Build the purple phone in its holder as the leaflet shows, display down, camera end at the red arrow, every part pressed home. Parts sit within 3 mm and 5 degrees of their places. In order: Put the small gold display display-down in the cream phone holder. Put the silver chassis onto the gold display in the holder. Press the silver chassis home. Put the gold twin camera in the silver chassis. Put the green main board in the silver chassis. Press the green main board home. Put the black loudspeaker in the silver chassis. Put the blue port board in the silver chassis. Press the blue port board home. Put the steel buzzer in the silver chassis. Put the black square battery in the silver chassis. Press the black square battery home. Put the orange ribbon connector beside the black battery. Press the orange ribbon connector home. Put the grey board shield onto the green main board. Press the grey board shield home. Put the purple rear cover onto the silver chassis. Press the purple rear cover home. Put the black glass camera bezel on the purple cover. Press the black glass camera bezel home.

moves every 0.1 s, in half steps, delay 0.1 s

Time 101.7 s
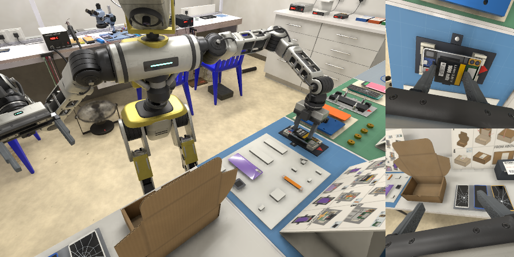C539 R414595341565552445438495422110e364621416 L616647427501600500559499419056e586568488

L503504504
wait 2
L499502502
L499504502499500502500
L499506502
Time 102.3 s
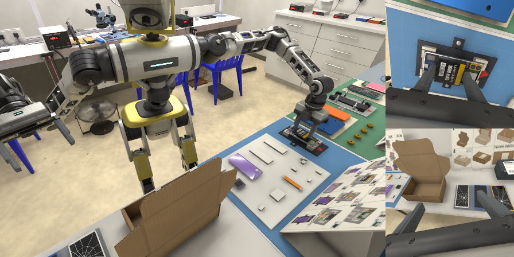C539 R414595341565552445438495422110e364621416 L617648428500600500560500420056e586568488

L500508500
L498508499
L501506498
L502504501
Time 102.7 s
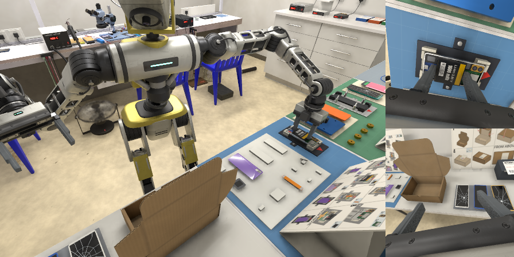C539 R414595341565552445438495422110e364621416 L617649428499600500560500420056e587568488

L502504501
L503504504
hold
L504502502
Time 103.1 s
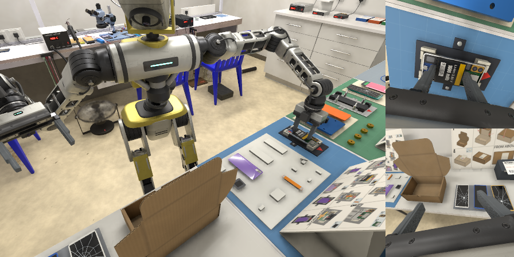C539 R414595341565552445438495422110e364621416 L617650428499600500560500420057e587568488

hold
L498500499
L497502501
hold
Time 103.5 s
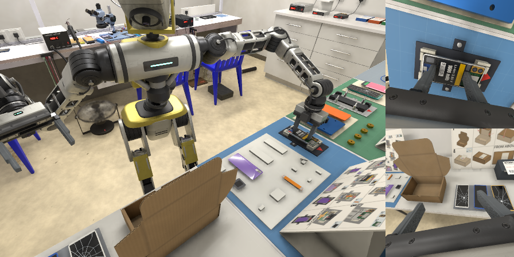C539 R414595341565552445438495422110e364621416 L617650428499600500560500420056e587569488

hold
L498502499
hold
hold
